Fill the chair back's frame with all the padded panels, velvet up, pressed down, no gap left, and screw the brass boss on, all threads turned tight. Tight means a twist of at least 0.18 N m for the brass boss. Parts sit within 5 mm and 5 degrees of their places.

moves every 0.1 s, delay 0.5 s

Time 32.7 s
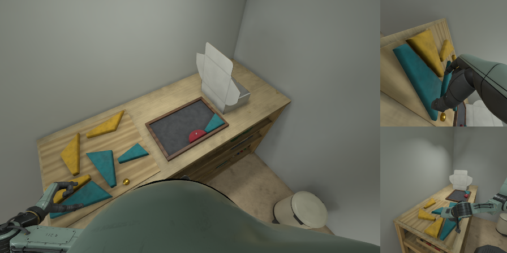C554 R372696296548582532445500584061t520502649i519610650m508552589r487548580e449654249

R501505500
R500511500
R500515500
R500515500
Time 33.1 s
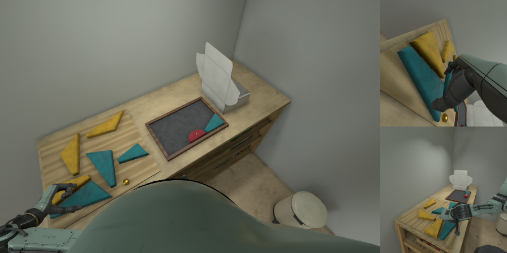C554 R371696295548582532445500584061t520502649i519610650m508552589r487548580e449654249

R500514500
R500511500499500501500t500502500i500499500
R500507500t500505500i500496500
R500505500t500505500
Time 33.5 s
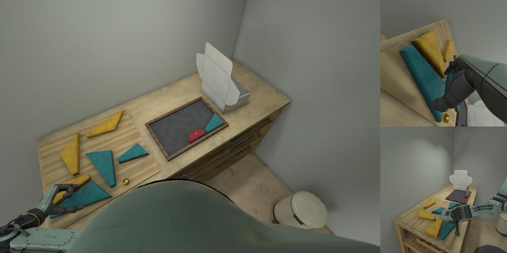C554 R371699295548582532445500584061t520502649i519610650m508552589r487548580e449654248

Rt499505500i500496500
Rt499500500i500501500
Rt501505500i501496500
R501500500t501510500i501490500m500500497r500500497
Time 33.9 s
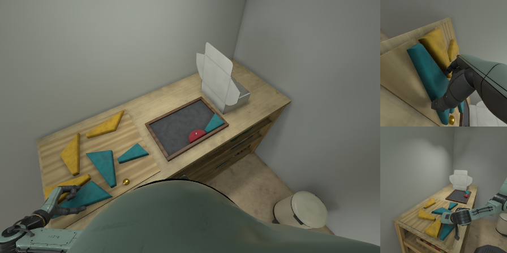C554 R371705295548582531445500584059t520503649i519610650m508552589r487548580e449654249

Rt501514500i501486500m500500496r500500496
hold
R500499500t501515500i501485500m500500496r500500497
R500493500m500500496r500500497
R500485500m500500496r500500497
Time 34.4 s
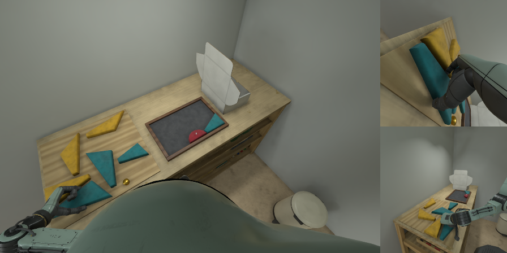C554 R371706295548582531445500584054t519506649i519606650m508552589r487548579e449654249

R501476501m500500496r500501497
R503472502m500500496r500501497
R508476508500498500500
R515484515501496499500m500501497r500501497
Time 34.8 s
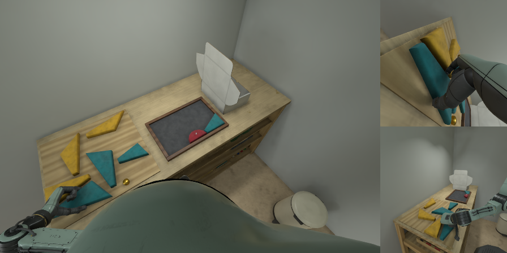C554 R371705295548582531445500584053t520507649i520605650m508552583r487549574e449654249

R525492523501495499500
R532498530500493500500
R539500536500491500500m500501499r499502499
R544500540500490500500
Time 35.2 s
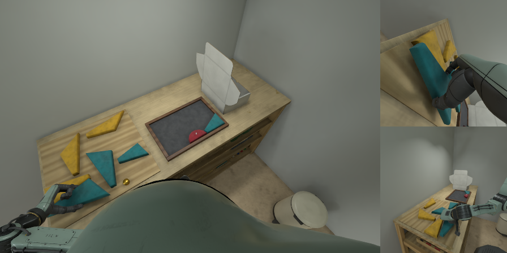C554 R373694297547583532444500583053t520507649i520605650m508552578r487550570e451655249

R545500541500489500500
R544500541501489500500
R544500541501490500500
R543500540501490499500
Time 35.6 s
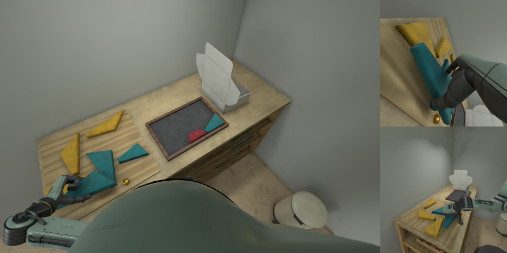C554 R386692310543582537435500576053t520507649i520605650m508554576r486551568e466661252

R540500537501490499500
R538500535501491500500
R537499535501492500500
R536499534501492500500
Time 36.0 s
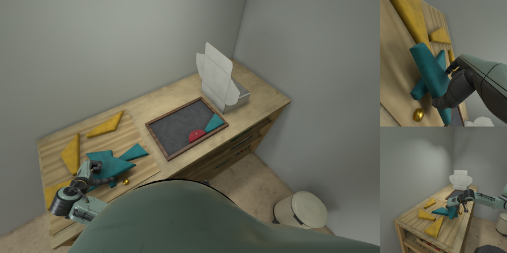C554 R403692326537583542425500566054t520507649i520605650m508554576r486552568e485665251

R536500533501492500500
R536501533500491500500
R536500533500491499500
R536499535501492499500
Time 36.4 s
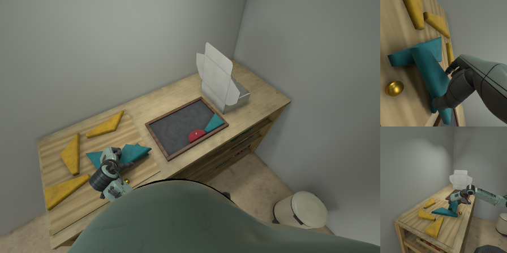C554 R421692343531582548416500554054t520507649i520605650m508554576r486552568e494665248

R537500536501492500500
R539500537500491500500
R542499539500490499500
R544499541500489499500
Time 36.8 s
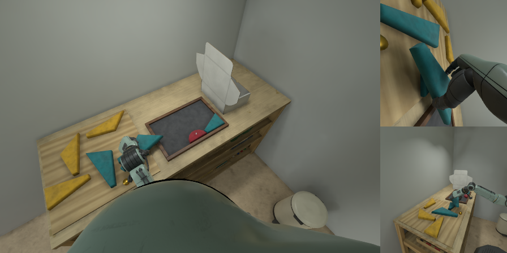C554 R438692360523582552409500541054t520507649i520605650m508554576r486552568e494665249

R545500542500489500500
R545500543500490500500
R544499542500490499500
R544499541500490499500
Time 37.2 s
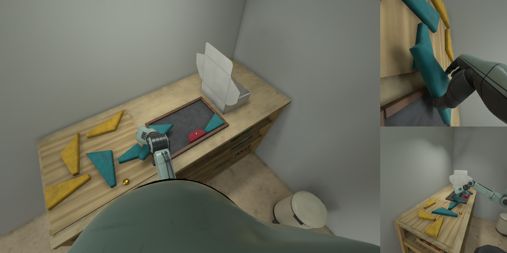C554 R453692374516582554404500529054t520507649i520605650m508554576r486552568e494664260

R542499539500491499500
R539499537500491499500
R535499533500492500500
R531499529500493500500
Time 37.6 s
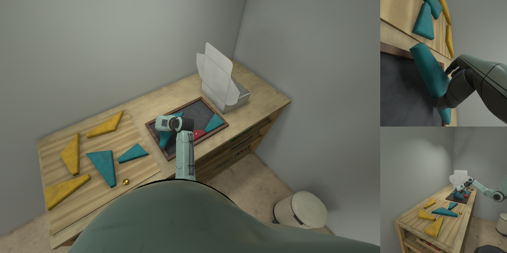C554 R473692393507582557401499513054t520507649i520605650m508554576r486552568e498659280

R528500526500494499500
R523503522500495499500
R519505518500496500500
R514506513500497500500
